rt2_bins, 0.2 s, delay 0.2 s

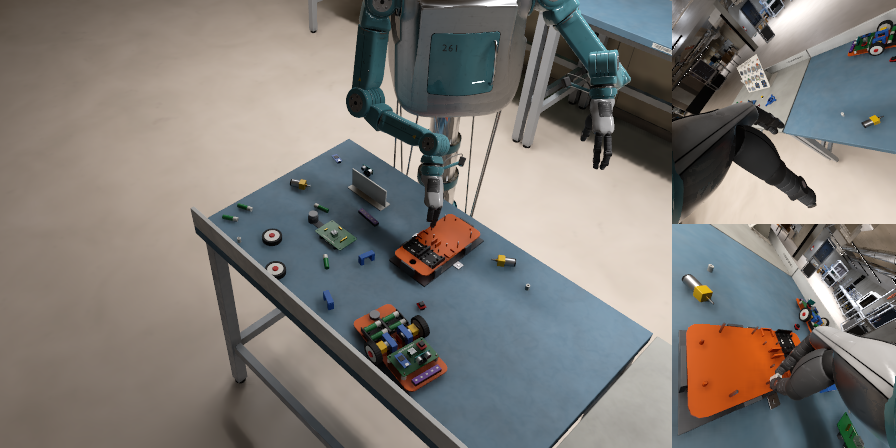R 444 -110 71, 5 0 -100, 98 -18 5, 1, tips 15 35 124, 16 56 126, 6 45 63. L 467 280 327, 0 0 -100, -100 0 0, 96, tips 15 12 123, 21 -106 124, 4 -106 125. Base. Camera 1809 -462 1389, -72 4 -69, 6 100 0

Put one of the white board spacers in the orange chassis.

0 128 128 122 128 128 128 255 128 127 128 128 129 129 128 128 128 128 128 128 128 128 128 0 128 128 128 128 128 128 128 128 128 128 128 128
